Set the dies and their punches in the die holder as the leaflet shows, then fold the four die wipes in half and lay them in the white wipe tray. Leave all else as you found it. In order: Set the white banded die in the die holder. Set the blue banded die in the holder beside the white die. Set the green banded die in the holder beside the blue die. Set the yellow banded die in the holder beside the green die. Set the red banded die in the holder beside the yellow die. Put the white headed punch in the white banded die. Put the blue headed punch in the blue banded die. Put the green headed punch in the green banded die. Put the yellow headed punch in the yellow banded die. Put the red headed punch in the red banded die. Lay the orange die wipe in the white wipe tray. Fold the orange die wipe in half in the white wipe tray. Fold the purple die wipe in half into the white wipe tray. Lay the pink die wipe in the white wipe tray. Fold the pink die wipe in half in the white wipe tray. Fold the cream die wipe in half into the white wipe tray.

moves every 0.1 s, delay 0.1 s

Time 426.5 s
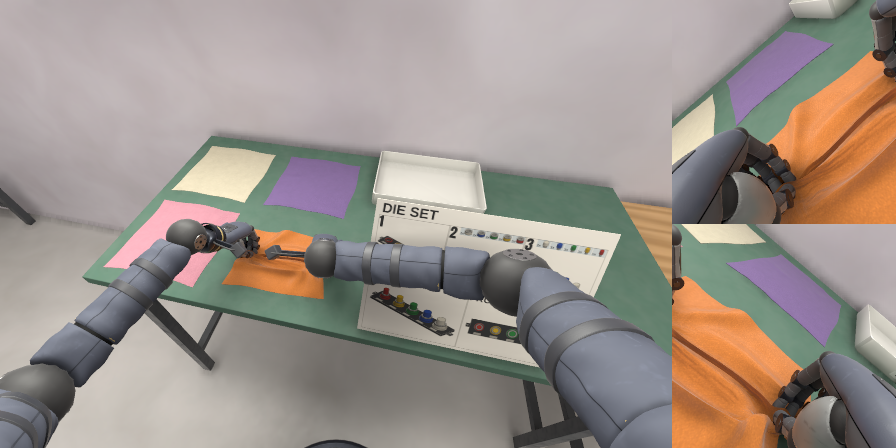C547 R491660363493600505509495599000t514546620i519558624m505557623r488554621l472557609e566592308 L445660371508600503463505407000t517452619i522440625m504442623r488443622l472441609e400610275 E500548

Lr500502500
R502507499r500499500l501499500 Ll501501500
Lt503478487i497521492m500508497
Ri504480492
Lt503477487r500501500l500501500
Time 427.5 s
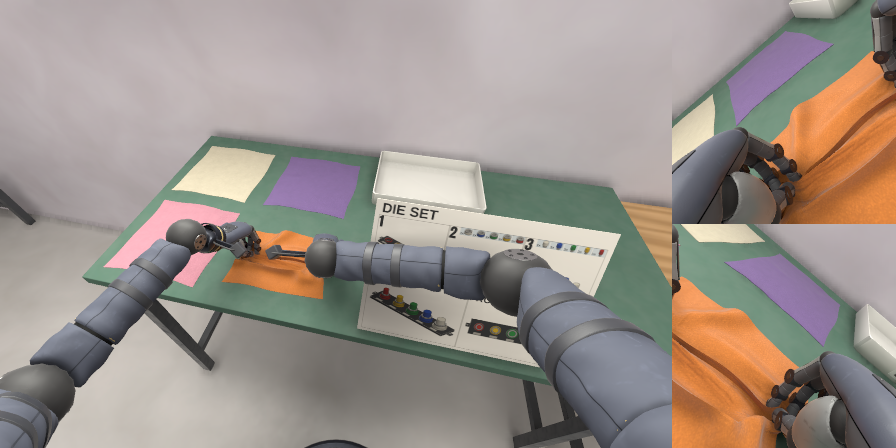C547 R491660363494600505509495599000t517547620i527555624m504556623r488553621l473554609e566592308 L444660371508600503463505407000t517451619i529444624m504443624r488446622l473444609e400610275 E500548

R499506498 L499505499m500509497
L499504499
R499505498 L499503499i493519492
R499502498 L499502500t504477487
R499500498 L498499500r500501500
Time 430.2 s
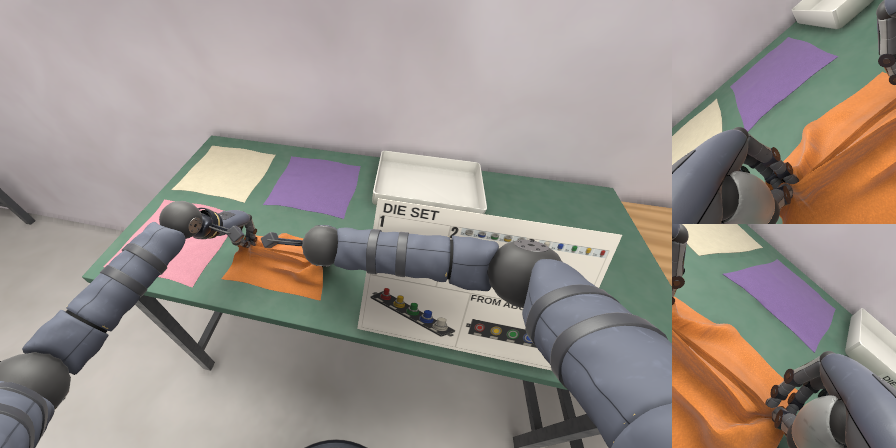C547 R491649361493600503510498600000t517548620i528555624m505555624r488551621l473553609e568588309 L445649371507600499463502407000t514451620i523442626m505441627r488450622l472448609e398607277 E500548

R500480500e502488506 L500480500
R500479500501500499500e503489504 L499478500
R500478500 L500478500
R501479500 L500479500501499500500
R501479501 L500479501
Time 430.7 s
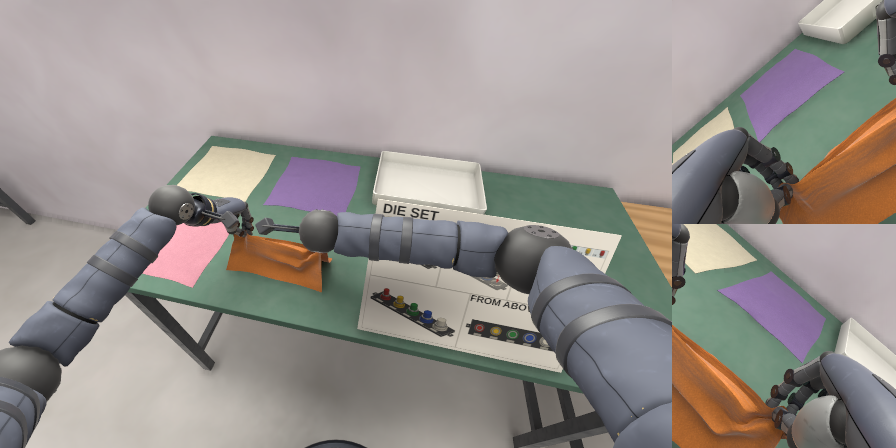C547 R491638361494600504509497600000t517548620i528555624m505555624r488551621l473553609e570583312 L445638371507600501464503407000t514451620i523442626m505441627r488450622l472448609e396604279 E500548

R501478501 L500478502
R501479501 L501478502
R500479502 L501479502499500501500
R501479503e501487505 L501479503
R501478503e501486505 L501479503
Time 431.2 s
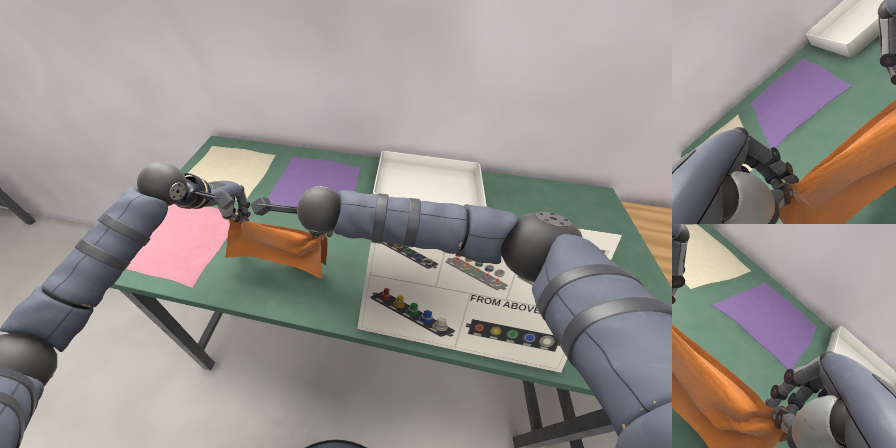C547 R491626362494600504510497599000t517548620i528555624m505555624r488551621l473553609e570577314 L445626373506600500464503407000t514451620i523442626m505441627r488450622l472448609e396600283 E500548

R501479503499500500500e501487504 L501479503
R501479503 L501478504
R501479504 L501479504499500500500
R501479504 L501479504
R501479504499500500500 L501479504
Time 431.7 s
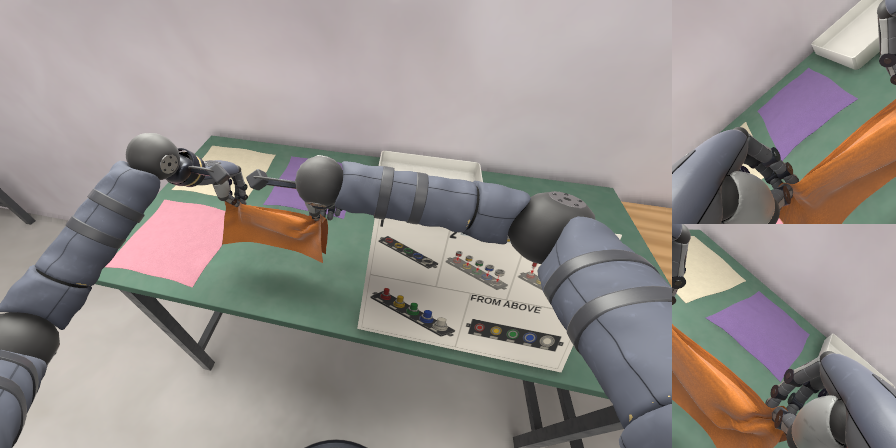C547 R492614364494600503510498600000t517548620i528555624m505555624r488551621l473553609e571571316 L446614375506600500464502407000t514451620i523442626m505441627r488450622l472448609e397596288 E500548

R501482503 L501482503
R500486502 L500486502
R500491501 L500491501499500500500
R500495501 L500495501
R500498500
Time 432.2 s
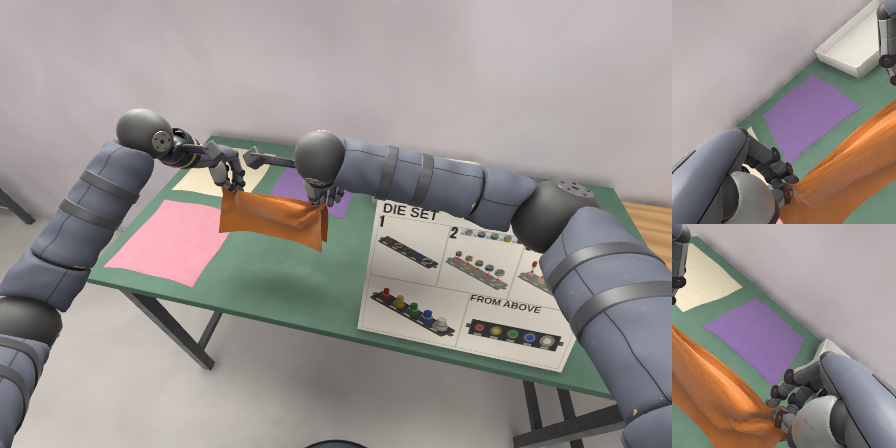C547 R492608365494600502510499600000t517548620i528555624m505555624r488551621l473553609e570568316 L446607376506600499464501407000t514451620i523442626m505441627r488450622l472448609e397593291 E500548

L500499500
hold
hold
L500500500
R501500500
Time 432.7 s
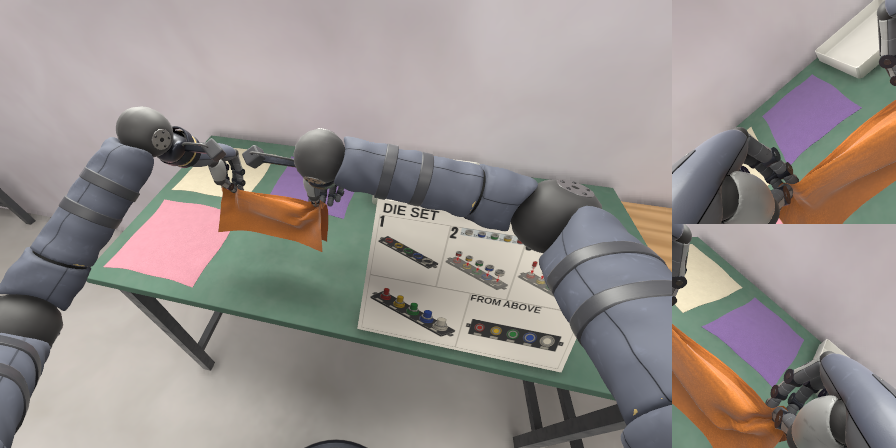C547 R492607365494600502510499600000t517548620i528555624m505555624r488551621l473553609e570568316 L446607376506600499464501407000t514451620i523442626m505441627r488450622l472448609e397592291 E500548

hold
hold
hold
Re502488502
Re503474504
R500499500e503465504
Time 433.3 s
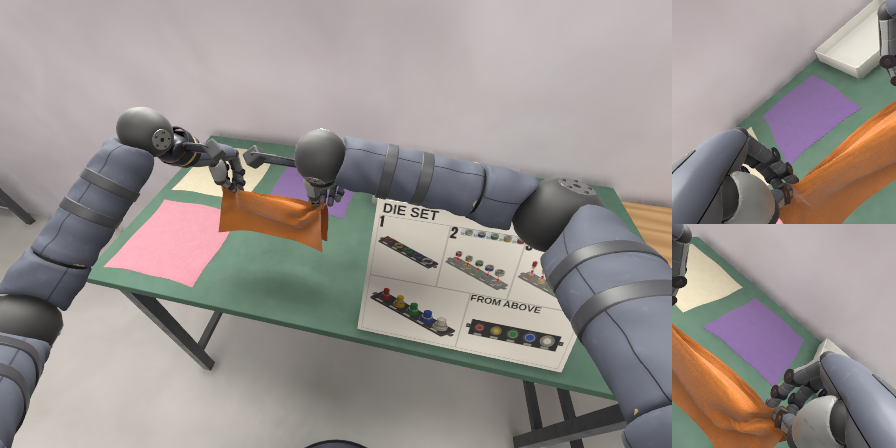C547 R492608365494600502510499600000t517548620i528555624m505555624r488551621l473553609e571562317 L446607376506600499464501407000t514451620i523442626m505441627r488450622l472448609e397592291 E500548

Re501463503
Re499464502 Le500500500
Re497465500
Re494466499
Re493469498
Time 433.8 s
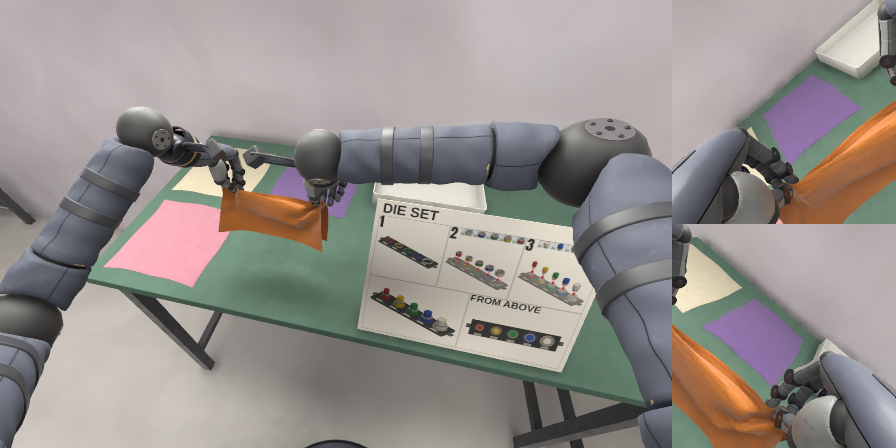C547 R492608365494600502510499600000t517548620i528555624m505555624r488551621l473553609e569543318 L446607376506600499464501407000t514451620i523442626m505441627r488450622l472448609e398593291 E500548

hold
hold
hold
R501500500
hold
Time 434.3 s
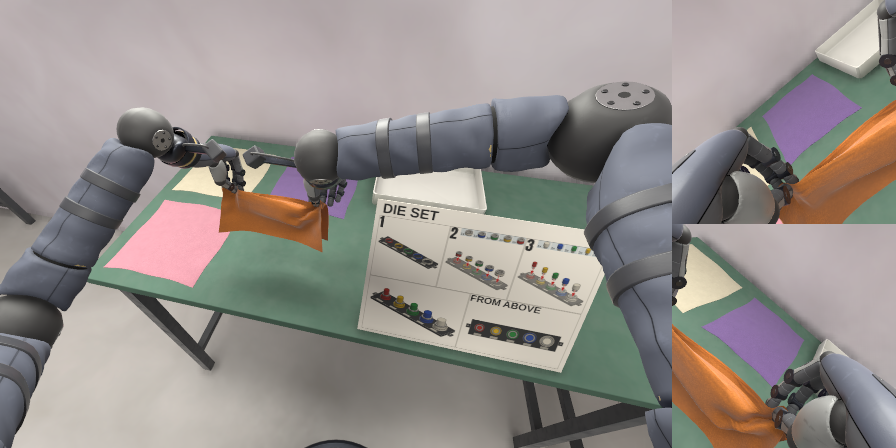C547 R492608365494600502510499600000t517548620i528555624m505555624r488551621l473553609e568539318 L446608376506600499464501407000t514451620i523442626m505441627r488450622l472448609e397593291 E500548

B501500499
B507500495
B518500487
B530499478
L502503506 B541499469
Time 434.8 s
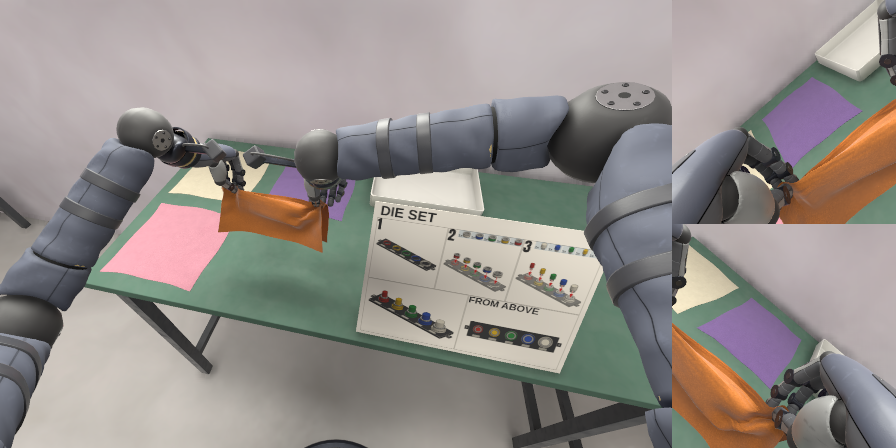C547 R492607366494600502510498600000t517548620i528555624m505555624r488551621l473553609e570539321 L446607377507600499464502407000t514451620i523442626m505441627r488450622l472448609e399593297 E500548

R503503505 B549498464
B555498460
B559498459
L501499499 B560498458
B558498457
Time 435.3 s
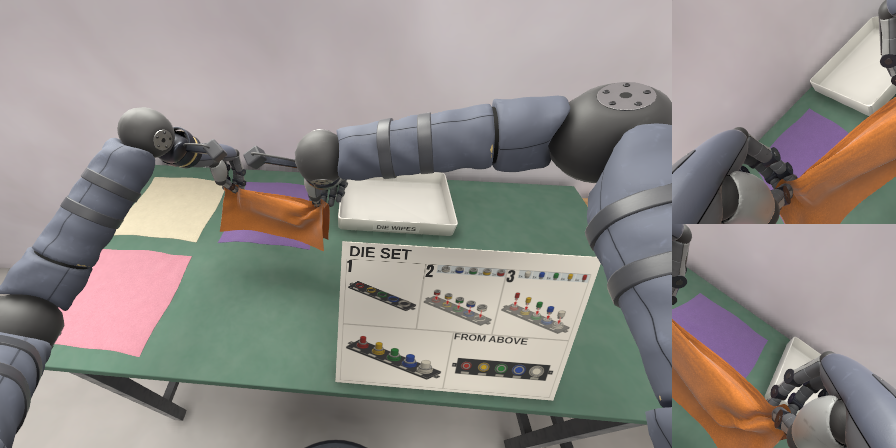C547 R492608365494600502510499600000t517548620i528555624m505555624r488551621l473553609e570539320 L446608376506600499464501407000t514451620i523442626m505441627r488450622l472448609e399593297 E500548

B554498460
B547498466
B539499473
L499497496 B528499481
B516499489
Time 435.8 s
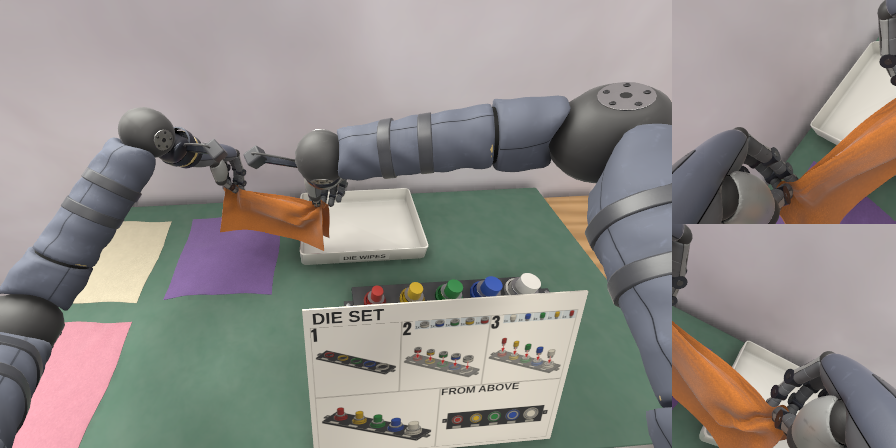C548 R492608365494600501510499600000t517548620i528555624m505555624r488551621l473553609e569539317 L446608376506600498464500407000t514451620i523442626m505441627r488450622l472448609e398592292 E500548

R498498496 L498498496
hold
R499498497
hold
hold
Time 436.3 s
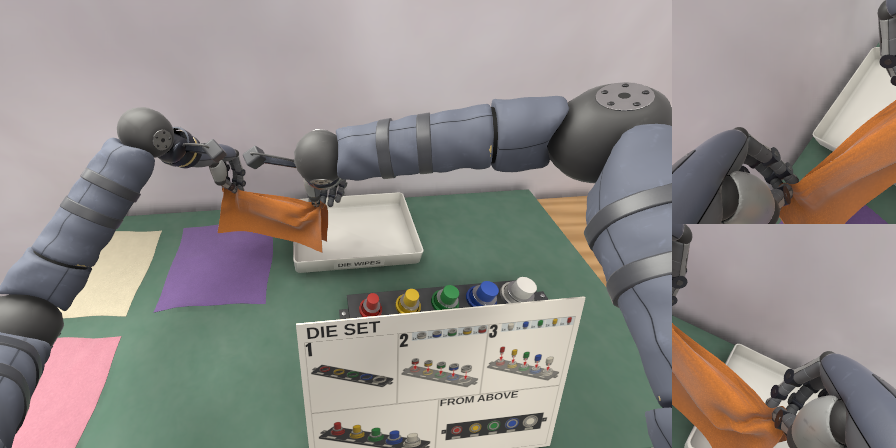C547 R492607365494600502510499600000t517548620i528555624m505555624r488551621l473553609e568539318 L446607376506600499464501407000t514451620i523442626m505441627r488450622l472448609e398593292 E500548

hold
hold
hold
hold
hold
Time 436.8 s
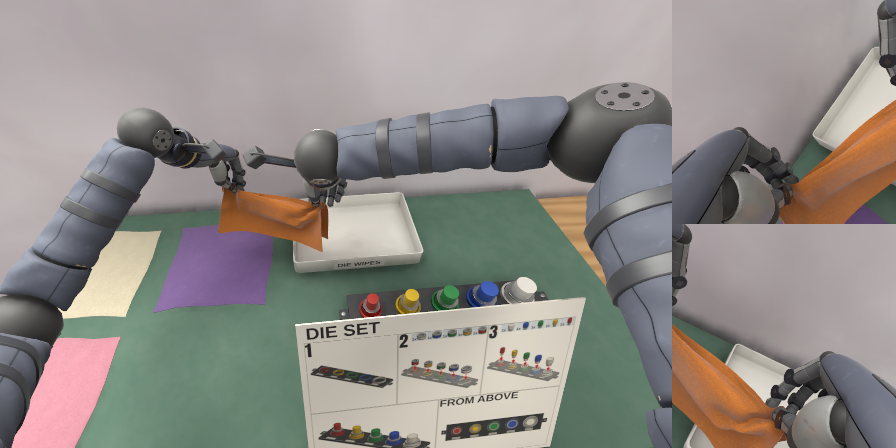C547 R492608365494600502510499600000t517548620i528555624m505555624r488551621l473553609e568539318 L446608376506600499464501407000t514451620i523442626m505441627r488450622l472448609e398593292 E500548

B500500500
hold
hold
hold
hold
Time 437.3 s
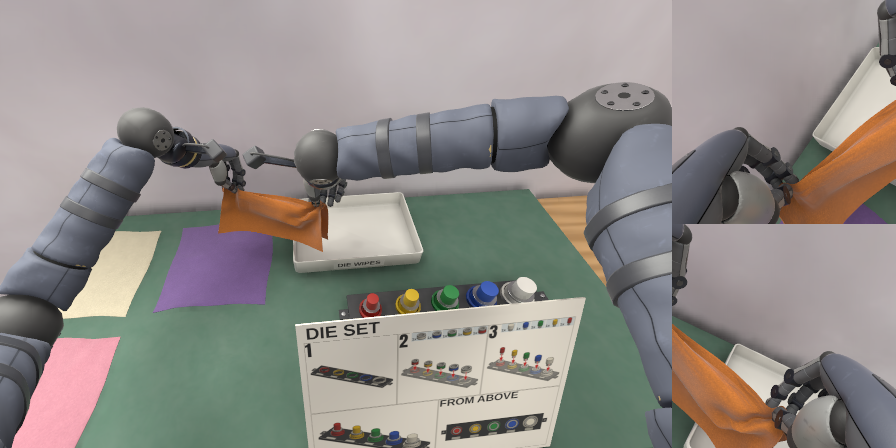C547 R492608365494600502510499600000t517548620i528555624m505555624r488551621l473553609e568539318 L446608376506600499464501407000t514451620i523442626m505441627r488450622l472448609e398593291 E500548

hold
hold
hold
hold
hold
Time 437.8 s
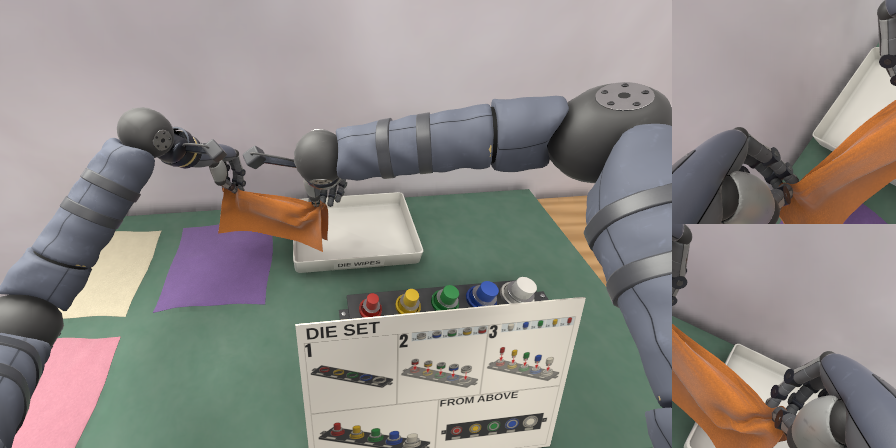C547 R492608365494600502510499600000t517548620i528555624m505555624r488551621l473553609e568539318 L446608376506600499464501407000t514451620i523442626m505441627r488450622l472448609e398593291 E500548

hold
hold
hold
hold
hold
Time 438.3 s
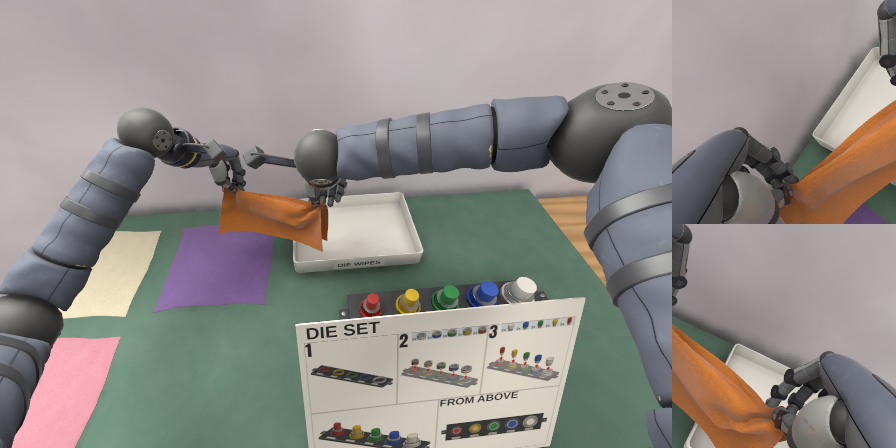C547 R492608365494600502510499600000t517548620i528555624m505555624r488551621l473553609e568539318 L446608376506600499464501407000t514451620i523442626m505441627r488450622l472448609e398593291 E500548

hold
R502500500 L502500500
R505501501500499500500 L504501499500499500500
R509501502500498500500 L508501498500498500500
R513502502500497500500 L513502498500498500500
R518503503500497500500 L518502498500497500500
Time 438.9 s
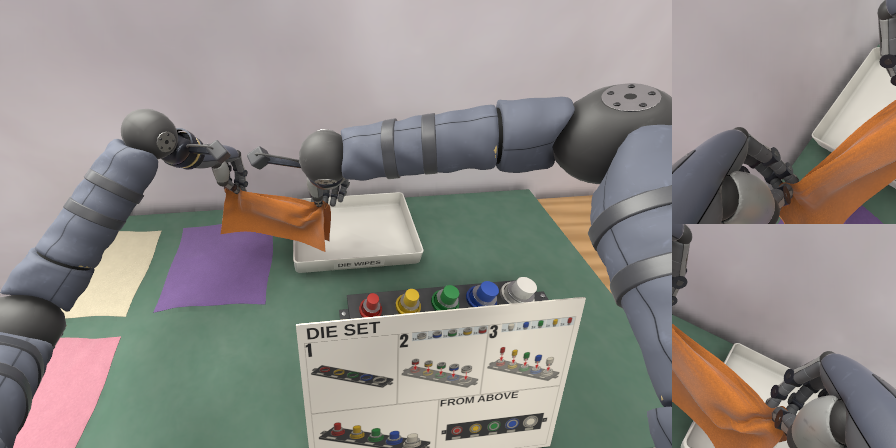C547 R495608366494600502507499600000t517548620i528555624m505555624r488551621l473553609e572539317 L449608376507600499466501406000t514451620i523442626m505441627r488450622l472448609e399594292 E500548

R522503504500496500500 L521503497500496500500
R523503505500495500500 L522504497500495500500
R523504505500495501500e522500494 L522504497500495500500
R523504504500496501500 L522504497500496500500
R523503505500496500500 L521504497500496500500
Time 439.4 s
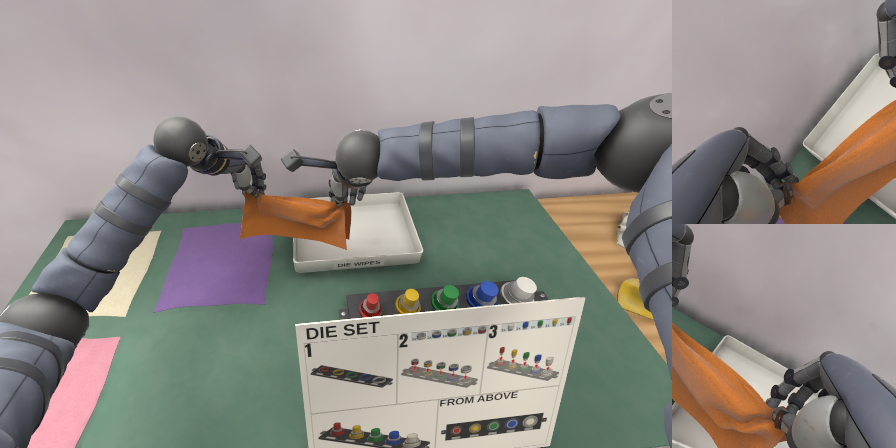C547 R506610368493600501499499600000t517548620i528555624m505555624r488551621l473553609e584540314 L460610374507600499473501404000t514451620i523443626m505441627r488450622l472448609e405597294 E500548

R522504505500495500500 L522503497500495500500
R522503505500495500500 L522503497500495500500
R523504504500496500500 L522504497500496500500
R523504504500496500500e518499491 L522505497500496500500
R522505504500496500500 L521505497500496500500
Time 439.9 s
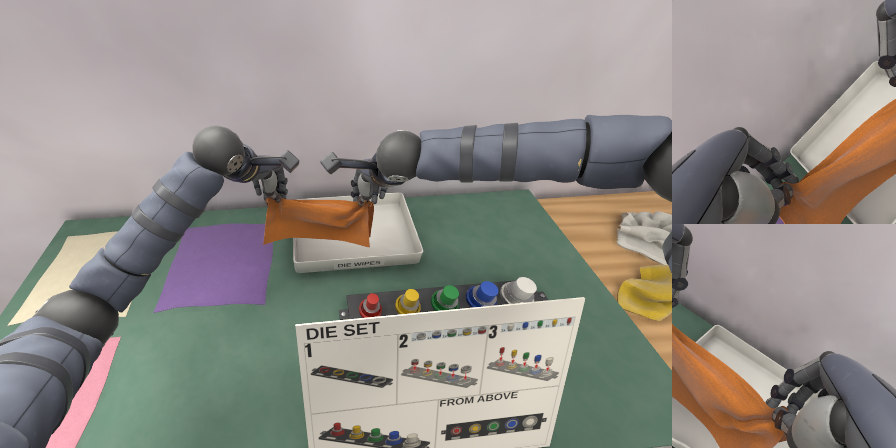C547 R519613370493600500491499600000t517548620i528555624m505555624r488551621l473553609e595541309 L472613373507600500482501402000t514451620i523443626m505441627r488450622l472448609e414599297 E500548

R522505505500496500500 L521505497500496500500
R522507504500496500500t503525485 L522506498500496500500
R522507504500497500500 L522508498500496500500
R522507504500497500500 L522508498500497500500
R521508505500496500500 L521508499500497500500
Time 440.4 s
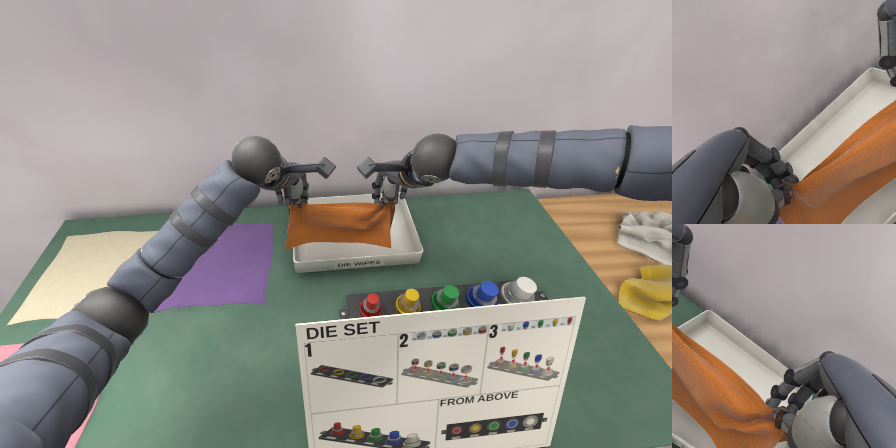C547 R531616373493600500483499599000t517548620i528555624m505555624r488551621l473553609e603543304 L484616371507600500489501401000t514451620i523443626m505441627r488450622l472448609e423602299 E500548

R518512505500496500500 L518511500500496500500
R515515506501497500500e505505497 L515515502501497500500
R511518508 L510519505
R506519509501500500500 L506520506501499500500
R501521508502500500500 L501521507502499500500
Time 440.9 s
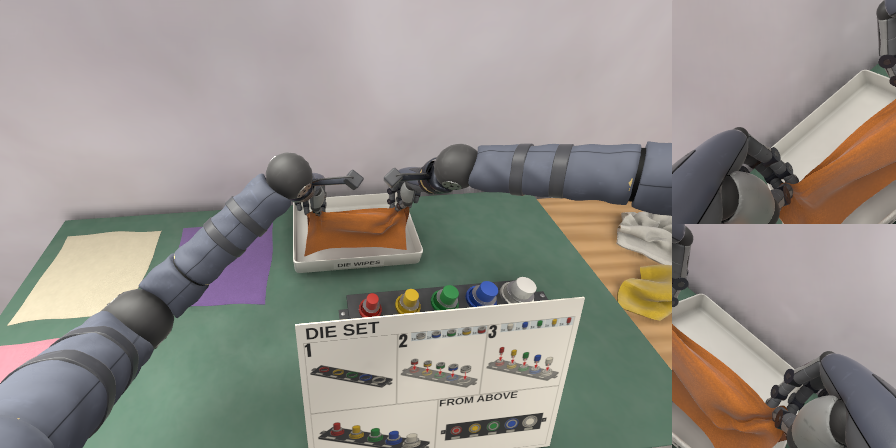C547 R539624376493600500478498598000t517548620i528555624m505555624r488551621l473553609e605548304 L492624373507600501494501400000t514451620i523442626m505441627r488450622l472448609e429605299 E500548

R500520508 L499521508502500500500
R499518507 L499518507
R499514505501500500500 L499513505501500500500
R500509503 L499509503
R500505502 L500505502501500500500
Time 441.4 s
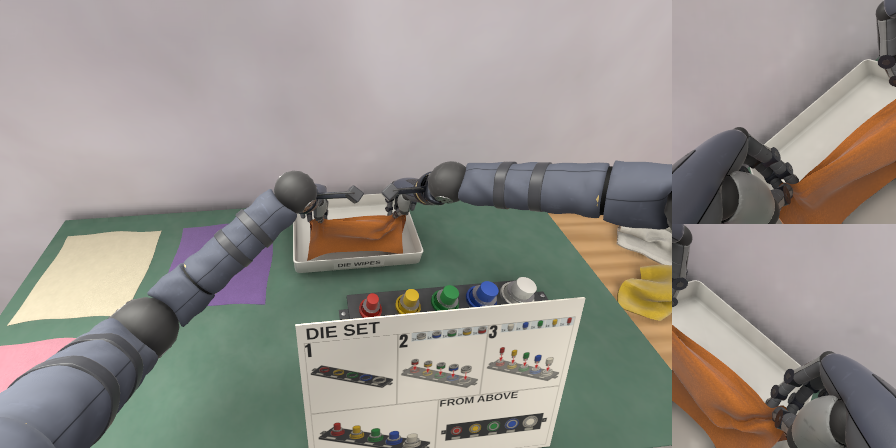C547 R539634380493600502478496597000t517548620i528555624m505555624r488551621l473553609e603554305 L493634376507600503494504400000t514451620i523443626m505441627r488450622l472448609e430607297 E500548

hold
R500500500
hold
hold
hold
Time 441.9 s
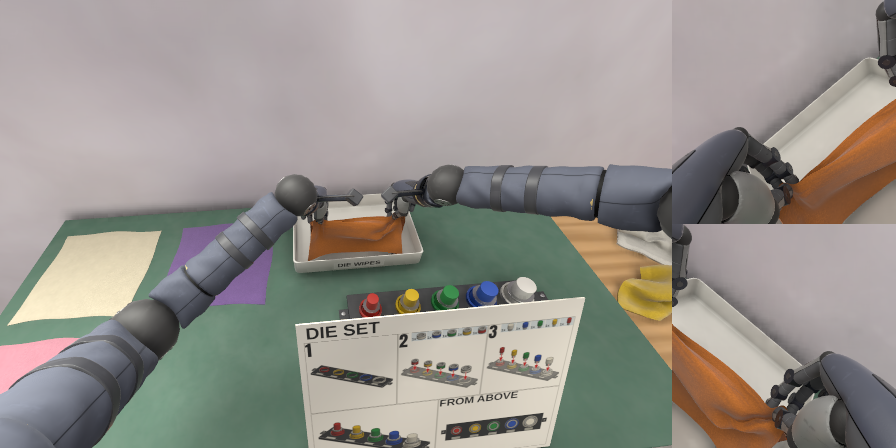C547 R539634381493600503478496597000t517548620i528555624m505555624r488551621l473553609e602554305 L493634377507600504494504400000t514451620i523443626m505441627r488450622l472448609e430607297 E500548

hold
hold
hold
hold
R500501501501500500500 L499501501
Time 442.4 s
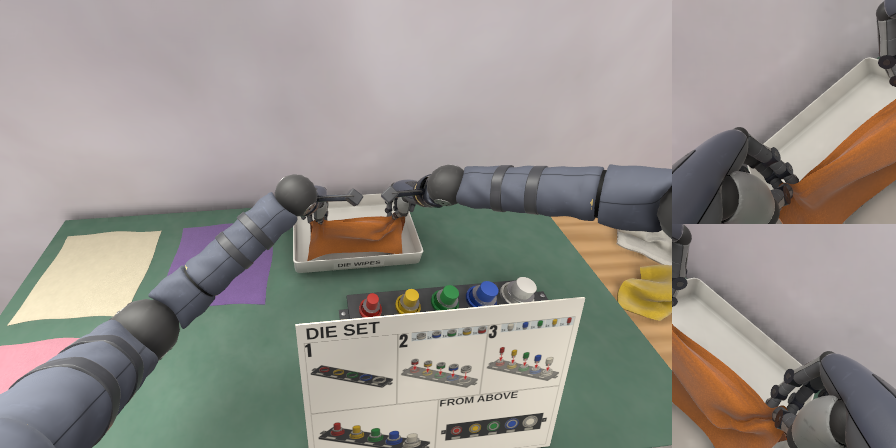C547 R539634381493600503478496598000t517548620i528555624m505555624r488551621l473553609e602554305 L493634377507600504494504400000t514451620i523443626m505441627r488450622l472448609e430607297 E500548

R500502502 L499502502
R499504504 L499504504
R499505507 L499506507501500500500
R499508510501500501500 L499508510
R499509512e491505505 L498509511501500500500
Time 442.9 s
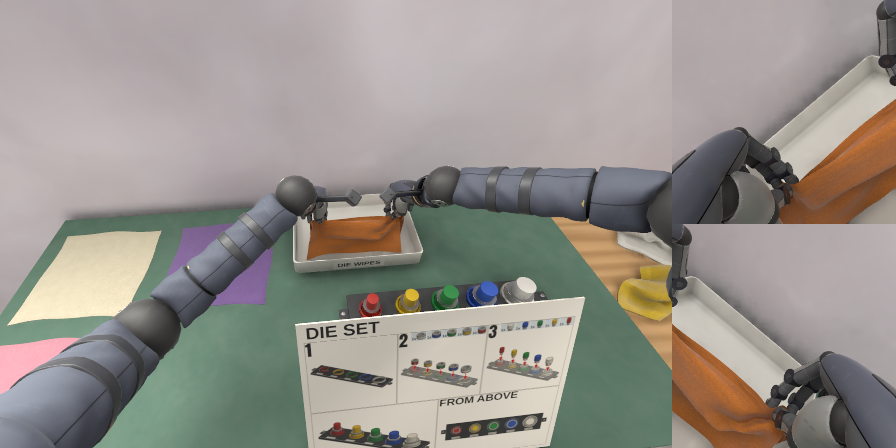C547 R539637384492600504478495597000t517548620i528555624m505555624r488551621l473553609e600556307 L492637380507600505494505400000t514451620i523443626m505441627r488450622l472448609e431607297 E500548

R499510512502500500500e489503506 L498510512
R498510512e490508505 L498510512502500500500
R498511511501500500500e490510504 L498510512e502497504
R499510512502500500500e490508504 L499510512
R499510512 L499510511502500500500
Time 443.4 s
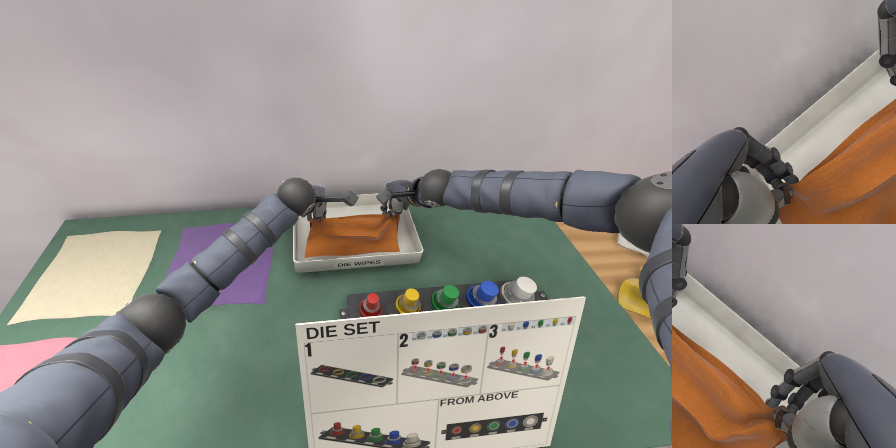C547 R538643391492599507478492597000t517548620i528555624m505555624r488551621l473553609e594560310 L491643387507600507494507400000t514451620i523443626m505441627r488450622l472448609e433605299 E500548

R500512511501500500500 L499512510
R499511511502500500500 L498511511
R499511511 L498511512502500501500
R499511511502500500500 L499511511
R500511511 L499511510502500500500
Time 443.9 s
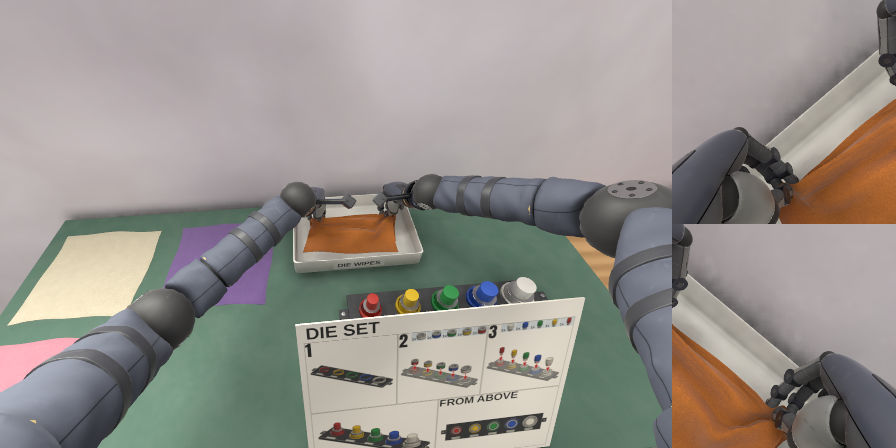C547 R538649397492599509478490597000t517548620i528555624m505555624r488551621l473553609e588565312 L491650393506599509494510401000t514451620i523443626m505441627r488450622l472448609e437604300 E500548

R499511511 L498511511
R499510512501500500500 L498511511
R499509510 L499508510
R499506508 L499506508
R500504506 L500504505
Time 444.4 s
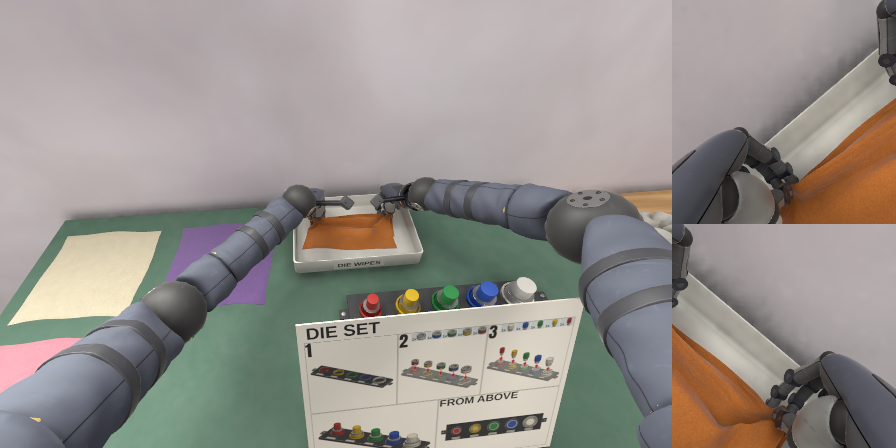C547 R537654402492599510478489597000t517548620i528555624m505555624r488551621l473553609e580570313 L490655399506599510494511401000t514451620i523443626m505441627r488450622l472448609e441602302 E500548

R500502503 L500502503
R500500502 L499501501
hold
R500500500
hold
hold
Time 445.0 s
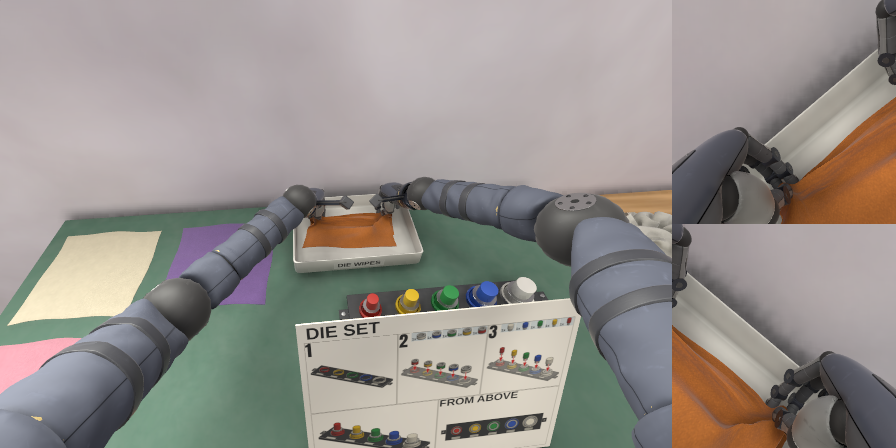C547 R537655404492599510478489597000t517548620i528555624m505555624r488551621l473553609e579571314 L490655400506599511494511401000t514451620i523443626m505441627r488450622l472448609e442602303 E500548

hold
Ri492483493
Rt501518491i492486495m500494498r500501501l500501500 L500499500t505482491i497518492m500512494r500499500l500498500
R500499501t499501500i493495498m500499500r500505501l500505500 L500499501t502500500i497508497m499506497r500494500l500494500
Rt498489503i495501500m500503501r500507500 Lt501512504i498500499m499502498r500492500
Rt500485504i497504500m500504501r500508500l500507500 L499499501t501515504i498499499m500501498r500492500l500492500
R501499501t500484504i497504500m500505501l500506500 L499499501501500500500t502517504i499497499m500499498r500494500l500494500
R500499501t500490502r500504500l500505500 L500499501t501510502m500497500r500496500l500495500
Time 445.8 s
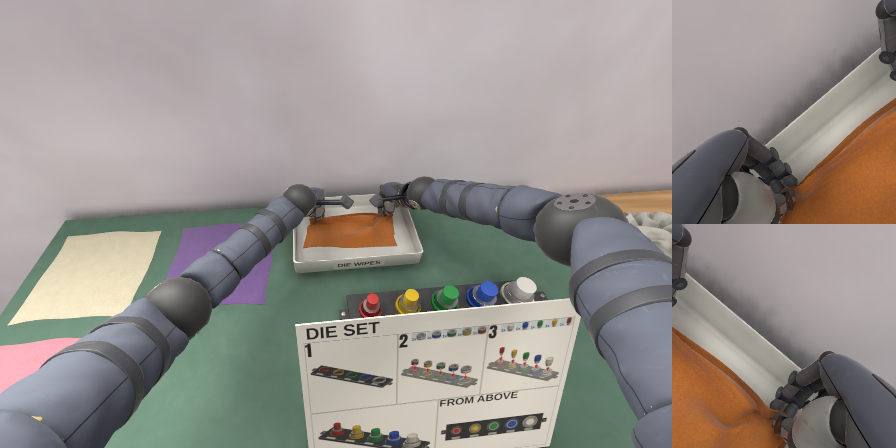C547 R537655404492599510478489597006t515537624i522558625m504558625r488559622l473560609e579571314 L490655400506599511494511401005t515462624i521442625m504442625r488442622l472441609e442602303 E500548

R499499501t500496500i500503500m500503500r500503500l500504500 L500499501t500505500i500496500m500496500r500496500l500496500
R499500501t500498500i501503500m500503500r500503500l500503500 L501499502i500497500m500496500r500496500l500496500
R499500501i501503500r500503500l500503500 Lt500501499i500497500m500496500r500496500l500496500
R500499501t500498500i500503500m500503500r500503500l500503500 L500499501t500502499i500497500m500496500r500496500l500496500
R500499501500501500500t500497500i500503500m500503500r500503500l500504500 Lt500503500i500497500m500497500r500497500l500497500
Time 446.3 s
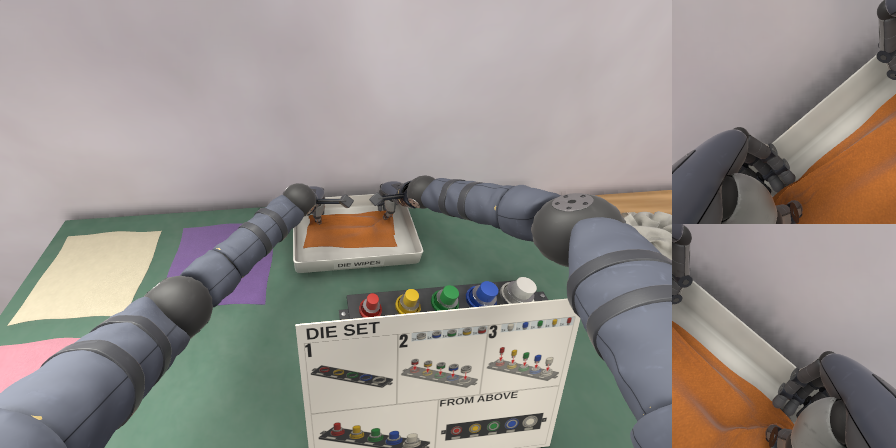C547 R537655405492599510478489597018t515530625i521563626m504563626r488564622l473566609e578571314 L490655401506599511494512401018t515470624i521437625m504437625r488436622l472434609e443601303 E500548

R500499501r500503500 L500499501t500504500i500496500m500497500r500497500l500496500
Rt500497500i500503500m500503500r500503500l500503500 L500499501
Lm500498500
Lr500499500
hold
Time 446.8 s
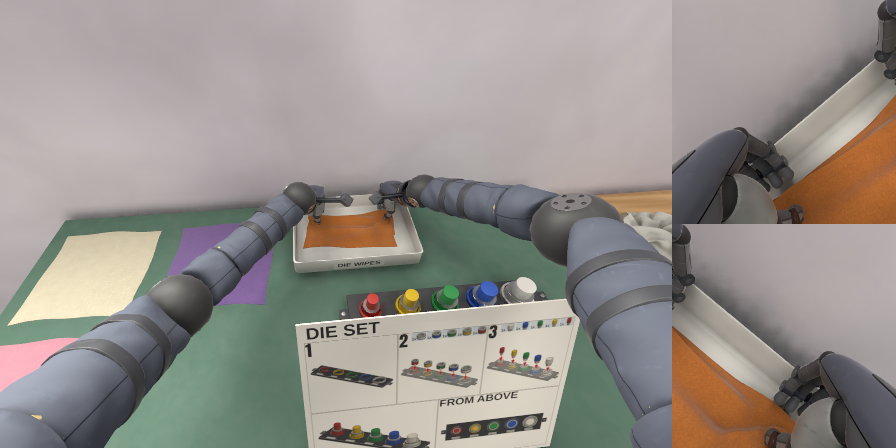C547 R537655405492599510479489597026t515526625i521567626m504568626r488568622l472570609e578571314 L490654401506599511494512401026t515474624i521432625m504432625r488432622l472430609e443601303 E500548

hold
R500499501 L500500500
hold
R500500500
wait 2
R500498499 L500498500
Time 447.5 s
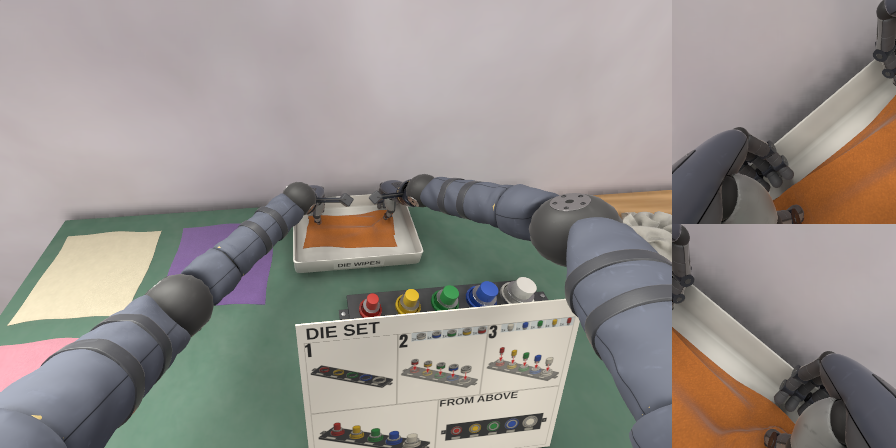C547 R537654405492599510479489597026t515526625i521568626m504568626r488568622l472570609e577571314 L490655401506599511494512401026t515474624i521432625m504432625r488432622l472430609e443601303 E500548

R500496499t500499500i500501500m500501500r500501500l500501500 L500495499t500501500i500499500r500499500
R501492499 L500491499
R501488499 L499489498499500500500m500499500l501499500
R501484498499499500500e507485501 L499484498
R501481497t501498500i500502500m500502500r500502500l500502500 L499481498499500500500t500502500i500498500m500497500r500498500l500498500
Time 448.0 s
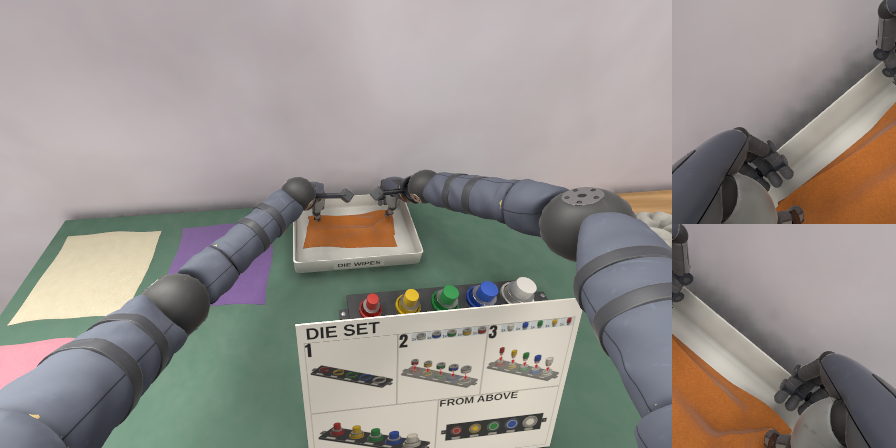C547 R537649405492599509478489597028t514526625i521568626m504568626r488569622l472571609e580567314 L490649401506599511494511401028t515474624i521432625m504432625r487431622l473429609e441600304 E500548

R501480496498500500500 L499480496499500499500m500498500l500498500
R501481494t500497500i500503500m500503500r500503500l500503500 L500481494498500499500t500505500i500496500m500496500r500496500l500496500
R501482492499500500500t500496500i500503500m500503500r500503500l500503500 L500483492
R501484491498500500500l500503500 L501483492498500500500t500505500i500496500m500496500r500496500l500496500
R501484491498500500500t500495500i500504500m500504500r500504500l500504500 L501484491t500504500i500496500m500496500r500496500l500496500
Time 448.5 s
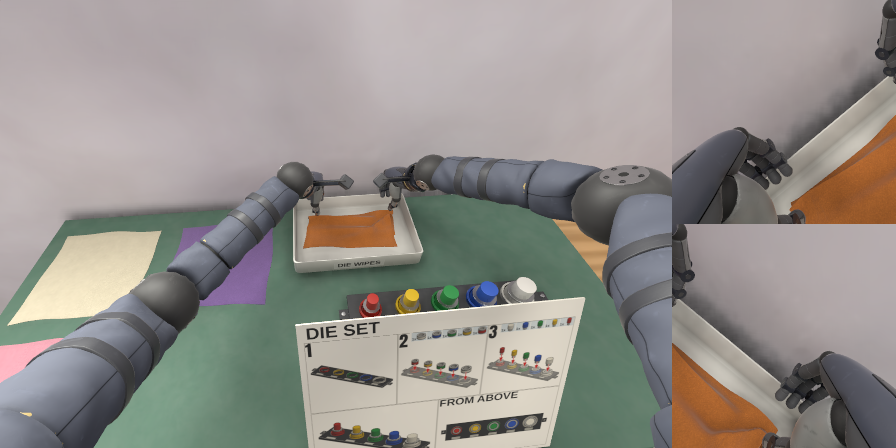C547 R538639401492599507478492597036t515521625i521572626m504572626r488573622l472575609e586559313 L490639397507599508494508400037t515479624i521427625m504427625r487427622l473425609e438600304 E500548

R500484490498500500500t500497500 L501484491498500500500t500504500i500496500m500496500r500496500l500496500
R501484490498500500500t500495500i500505500m500505500r500505500l500505500 L501485490t500504500i500496500m500496500r500496500l500496500
R500484491498500500500t500498500i500502500m500502500r500502500l500503500e508485497 L501484490498500500500t500504500i500496500m500496500r500496500l500496500e493496502
R501484491498500500500t500495500i500505500m500505500r500505500l500505500e507485498 L501484490498500500500t500504500i500496500m500496500r500496500l500496500
R500484490498499500500t500497500i500503500m500502500r500503500l500502500 L501484491498500500500t500504500i500497500m500497500r500497500l500497500
